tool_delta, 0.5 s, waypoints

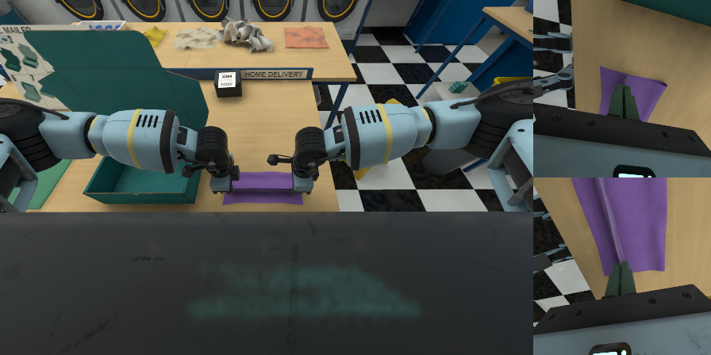R 96 523 260, -1 100 0, 1 0 100, 2. L -123 523 261, 0 100 0, 1 0 100, 2. Base. Head 0 60. Camera 560, 0 87 50, 100 0 0

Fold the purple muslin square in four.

R499499515499499500498 L501498515500501500498 B500500500
